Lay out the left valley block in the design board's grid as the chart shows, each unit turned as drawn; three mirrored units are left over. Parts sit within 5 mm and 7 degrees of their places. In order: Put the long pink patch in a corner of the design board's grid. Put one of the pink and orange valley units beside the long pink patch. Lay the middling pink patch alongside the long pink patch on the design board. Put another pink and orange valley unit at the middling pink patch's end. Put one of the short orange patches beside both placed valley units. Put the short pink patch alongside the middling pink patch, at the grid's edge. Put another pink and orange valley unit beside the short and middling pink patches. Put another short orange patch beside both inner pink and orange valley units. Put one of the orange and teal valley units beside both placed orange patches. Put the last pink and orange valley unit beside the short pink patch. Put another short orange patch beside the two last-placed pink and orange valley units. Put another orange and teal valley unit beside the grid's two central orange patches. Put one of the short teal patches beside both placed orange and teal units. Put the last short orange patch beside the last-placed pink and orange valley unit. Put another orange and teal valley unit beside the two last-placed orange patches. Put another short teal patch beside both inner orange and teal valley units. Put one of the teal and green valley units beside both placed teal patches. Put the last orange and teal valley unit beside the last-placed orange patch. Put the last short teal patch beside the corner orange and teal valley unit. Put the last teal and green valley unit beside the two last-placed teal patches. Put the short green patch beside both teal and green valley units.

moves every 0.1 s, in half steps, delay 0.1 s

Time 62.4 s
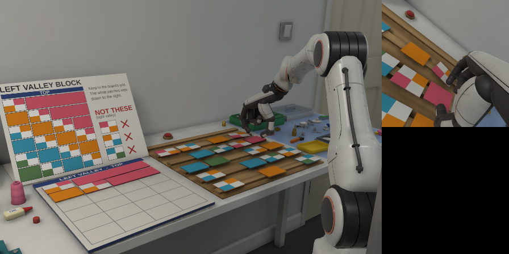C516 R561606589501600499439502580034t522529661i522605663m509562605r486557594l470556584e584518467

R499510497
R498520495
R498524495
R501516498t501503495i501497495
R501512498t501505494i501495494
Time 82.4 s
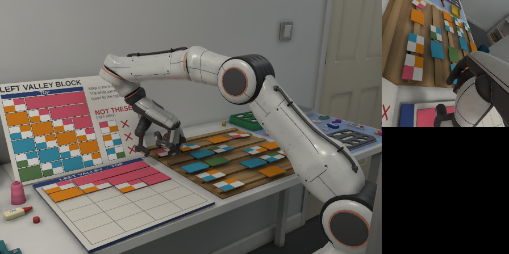C516 R478604529494600496596507527034t522528661i522604662m509562605r486557594l470556585e532530455

R546496588504430500500
R546496586504430500500
R548496587506428500500
R550496583506430500500
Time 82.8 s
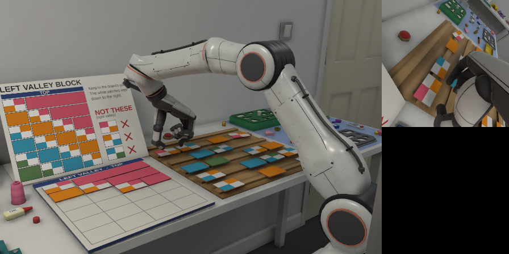C516 R487604549497600494569506572034t522528661i522604662m509562605r486557594l470556585e543521454

R553496580506430502500
R559496582506428502500
R562496579506430502500
R557498569505436504500
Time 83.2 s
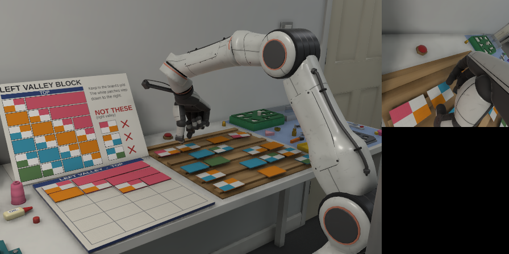C516 R499604566501600494523505597034t522528661i522604662m509562605r486557594l470556585e555516455

R554500559507442505500
R555500553507448505500
R553500546505452504500
R552502539503458503500
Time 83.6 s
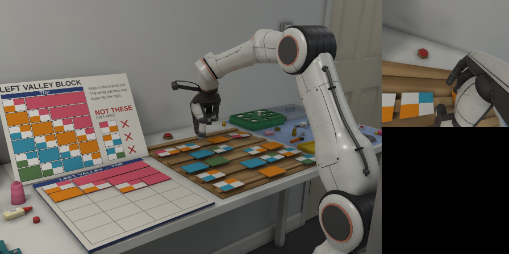C516 R510605578502600496481504598034t522528661i522604662m509562605r486557594l470556585e563515458

R549502534503460503500
R552504531503460503500
R555502525503462503500
R554504521501462503500
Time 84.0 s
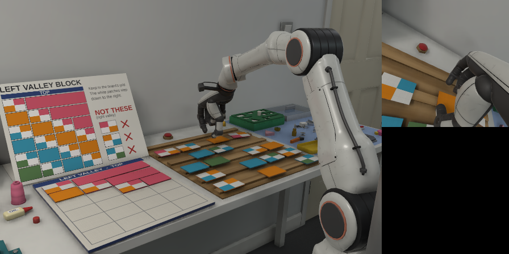C516 R520606584502600498453503588034t522528661i522604662m509562605r486557594l470556585e569517463

R538504512501472503500
R523502507501484503500
R510500502501494503500
hold
